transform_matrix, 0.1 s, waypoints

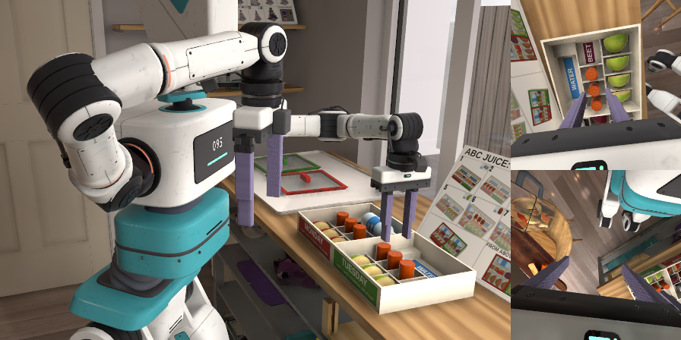R 316 -197 1098, 0 0 -100, 0 100 0, 128. L 515 201 904, 1 0 -100, -79 -62 0, 46. Base. Camera 578 -937 1394, -33 90 -29, 94 34 0
right matrix: -1.000 0.000 -0.001 0.316 0.000 1.000 0.001 -0.197 0.001 0.001 -1.000 1.098; gripper: 0.128
left matrix: 0.616 -0.788 0.006 0.515 -0.788 -0.616 -0.004 0.201 0.007 -0.003 -1.000 0.904; gripper: 0.046
base: 0.000 0.000 0.000

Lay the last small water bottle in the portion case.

right matrix: -1.000 0.000 0.000 0.316 0.000 1.000 0.000 -0.197 0.000 0.000 -1.000 1.098
left matrix: 0.616 -0.788 0.001 0.468 -0.788 -0.616 0.004 0.245 -0.003 -0.003 -1.000 0.909
